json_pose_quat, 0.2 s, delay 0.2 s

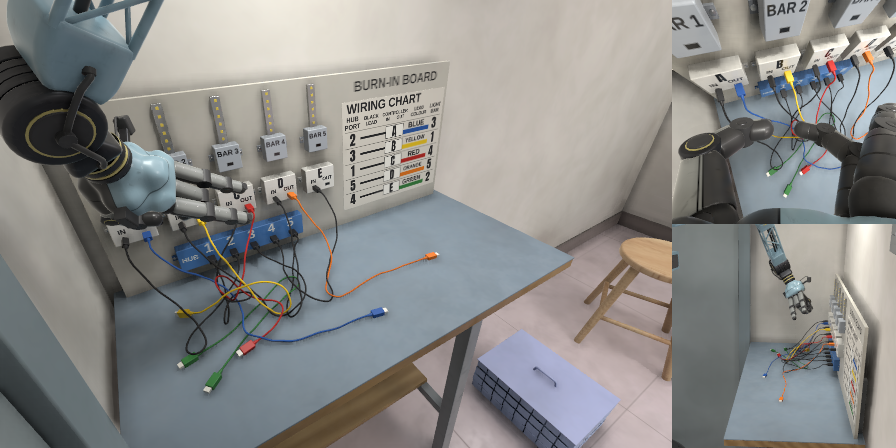R 709 532 224, 60 -14 -79, -11 -99 9, 25, tips 0 -25 157, 30 121 160, 0 23 160, -30 122 159. Camera 147 392 505, 83 -22 -51, -27 -96 -3
{"arm": {"position": [0.709, 0.532, 0.224], "rotation": [0.059, 0.946, -0.037, 0.318], "gripper": 0.025, "thumb": [0.000, -0.025, 0.157], "index": [0.030, 0.121, 0.160], "middle": [0.000, 0.023, 0.160], "ring": [-0.030, 0.122, 0.159]}}

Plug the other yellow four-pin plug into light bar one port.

{"arm": {"position": [0.633, 0.475, 0.175], "rotation": [0.102, 0.951, -0.117, 0.266], "thumb": [0.000, -0.025, 0.158], "index": [0.030, 0.125, 0.156], "ring": [-0.030, 0.125, 0.156]}}
